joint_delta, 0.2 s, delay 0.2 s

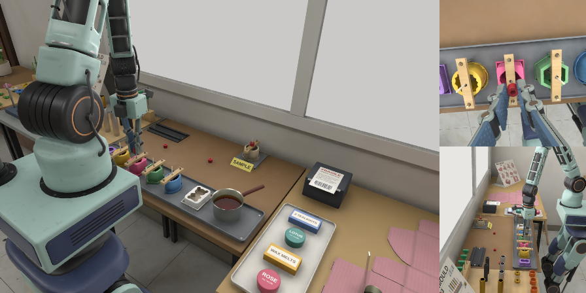R joints -15 28 19 132 -24 23 44, 328 187 108, 0 -1 -100, 18 -98 1, 16. Torso joints 421. Base. Camera -229 -519 634, 72 47 -52, 56 -83 3

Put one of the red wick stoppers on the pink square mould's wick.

R493510490500492489506493 B500500500
